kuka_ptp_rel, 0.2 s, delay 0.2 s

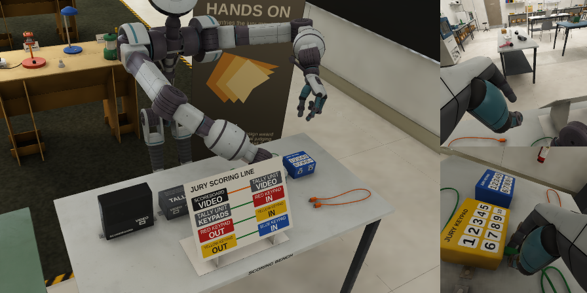R joints 97 2 -121 59 -36 39 133, 706 222 48, -22 2 -97, 19 98 -2, 7, tips 19 45 153, 29 74 155, 5 70 155. L joints 119 64 -101 103 80 -46 61, 767 281 449, 18 -44 -88, -98 -13 -13, 11, tips 21 -36 153, 23 -80 155, 9 -54 93. Torso joints 556. Base. Camera 1816 -719 1268, -70 41 -58, 46 88 6

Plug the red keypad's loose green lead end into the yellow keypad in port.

R: PTP_REL {A1 0.14, A2 0.06, A3 -0.09, A4 0.38, A5 -0.07, A6 -0.26, A7 0.19}
R: GRIP(0.0)
L: PTP_REL {A1 0.06, A2 0.08, A3 0.01, A4 0.14, A5 -0.06, A6 -0.05, A7 0.08}
L: GRIP(10.6)
